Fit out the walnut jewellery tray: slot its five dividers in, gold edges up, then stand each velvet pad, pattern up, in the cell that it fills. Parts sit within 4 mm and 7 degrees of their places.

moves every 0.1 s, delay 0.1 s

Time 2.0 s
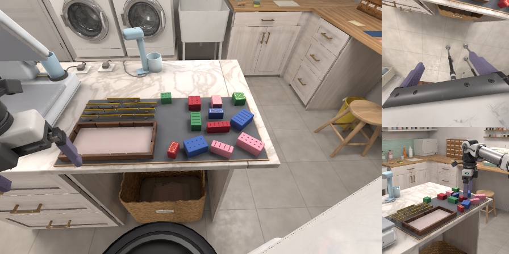C548 R431581285500600500590500543110e423543198 E475548

hold
B502502495
B507507484
B514513468
B522520452
B528524440
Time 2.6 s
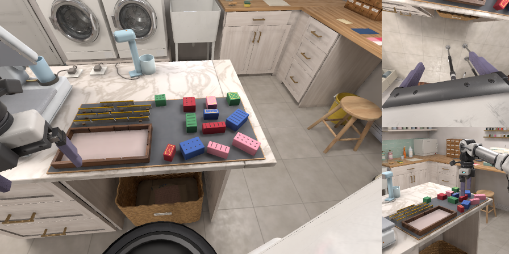C548 R431580285500600500590500543110e423543198 E475548

B531527432
B532528430
B531528431
B529525438
B524521448
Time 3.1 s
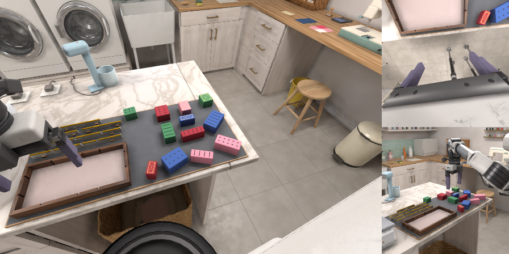C548 R431581285500600499590500543110e424543198 E475548

B517515461
B509509477
hold
hold
hold
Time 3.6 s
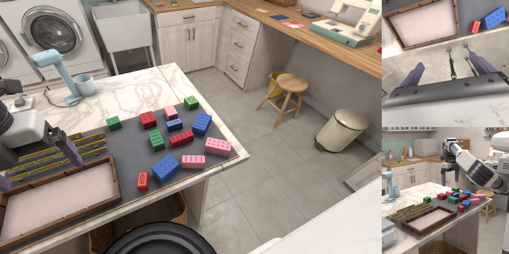C548 R431581285500600499590500543110e423543198 E475548

hold
hold
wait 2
E507500
E529501
E561501
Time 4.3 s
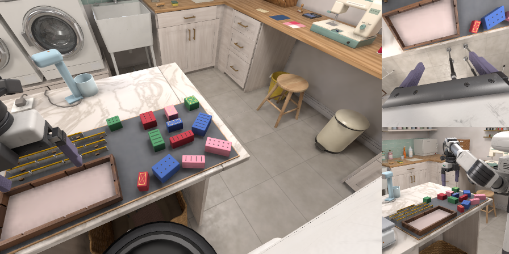C548 R432581286500600500591500542110e423543199 E476548

E592502
E608502
E603502
E578501
hold
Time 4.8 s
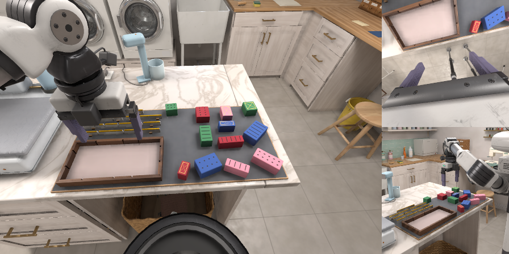C549 R466580311500600500600500497110e419543236 E502549

hold
hold
hold
hold
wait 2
R499502504500497500460
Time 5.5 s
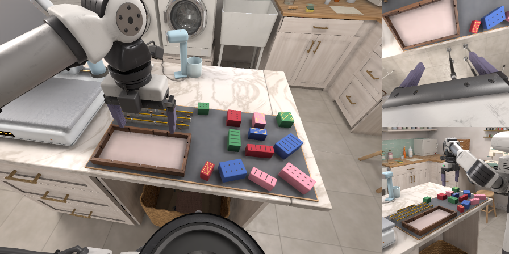C549 R475580314500600500599500486110e421543245 E509549

R497506510500492500460
R495512520500485500460
R493517529500479500460e500503519
R490523539500471500460e499508528
R488529546500464500460e502505531
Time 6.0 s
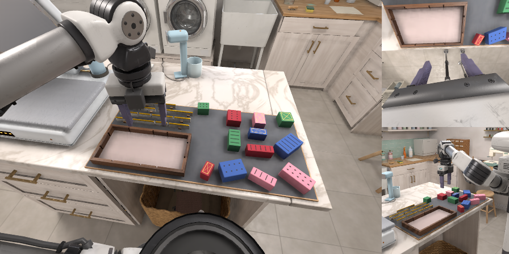C549 R472587326500600499599500516060e421544253 E509549

R487533551501461500462e505502532
R486535552501460500500e502516537
R486537552501461500500e502522539
R487539551500461500500
R488541549501463500500
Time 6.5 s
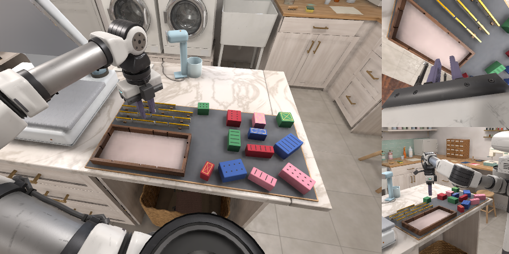C549 R465606351500600499565501576022e423550272 E509549

R489541545501465500500
R489540539501470500500
R491537532501475500500
R494533524501482501500
R496527516501487501500
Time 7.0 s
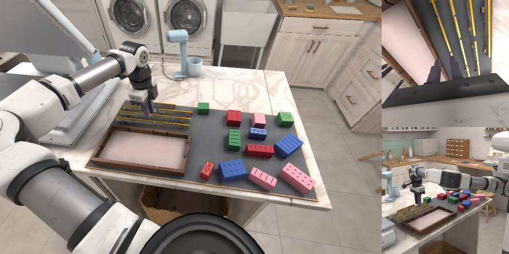C549 R460625370500600499522501598022e427559286 E509549

R498519509501493500500
R499512505501497500500
R499506502
R500502500500499500500
hold
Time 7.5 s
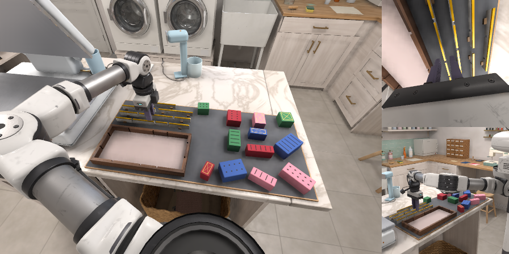C549 R459631372500600500515500599022e428562288 E509549

R500500500
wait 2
R500508499
R500516498500501501500
R500521498
R500520499500500500491
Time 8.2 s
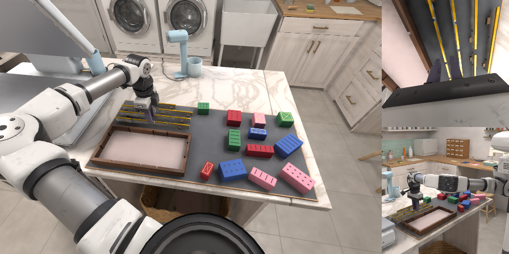C549 R459635372499600500515500599022e427564289 E509549

R500514500
R500508500
hold
R500501500
hold
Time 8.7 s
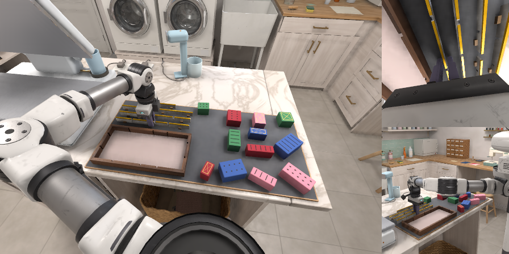C549 R459641372499600500515500599013e427566289 E509549

R500500500500500500487
hold
hold
hold
R500497500
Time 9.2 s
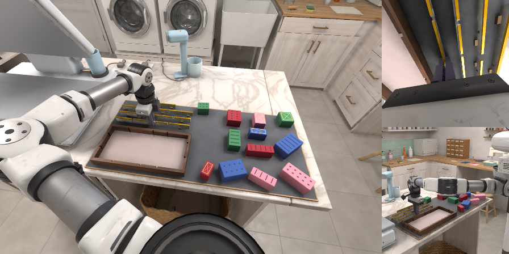C549 R459641372499600500515500599003e427566289 E509549

R500492500
R500484500
R500476499
R500475494
R499481486
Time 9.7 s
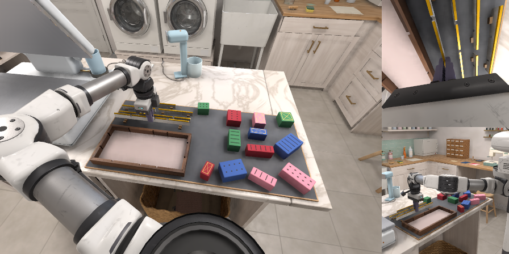C549 R459632371499600500515500599003e427562287 E509549

R498490474
R498496462
R499500458
R499501461
R499502470
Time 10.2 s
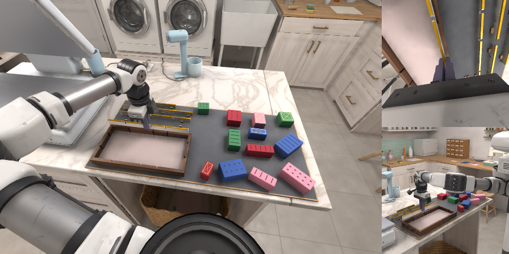C549 R459630354499600500515500599003e421558273 E509549

R499504482
R500505492
hold
R500502500
hold
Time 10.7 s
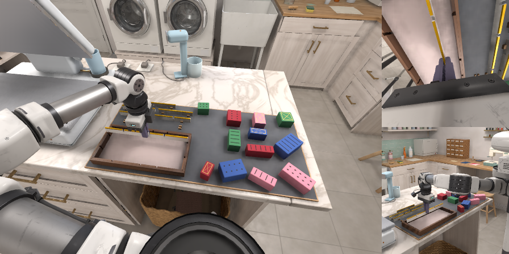C549 R459631348500600500515500599003e420558269 E509549

R500501500
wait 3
R499500500500500501500
R499501500501500502500
R499503500501500502500
R500504500500500502500
R501504500500500502500
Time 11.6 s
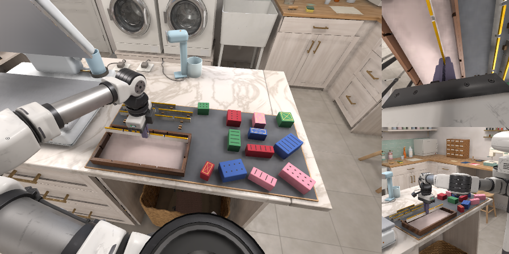C549 R458632348497600501515500599003e420558269 E509549

R502504500
R501506500500500499500
R500509500
R500513500499500497500
R500514500
